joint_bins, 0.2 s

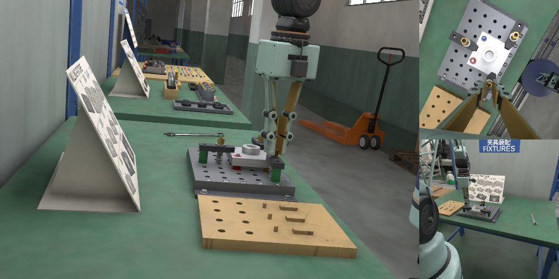R joints -17 36 120 -1 24 89, 650 189 102, 0 -1 -100, -94 -34 0, 16. Torso joints 161. Camera 944 1317 351, -12 -97 -22, -99 10 10

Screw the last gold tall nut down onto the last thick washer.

128 128 128 129 128 189 19 128
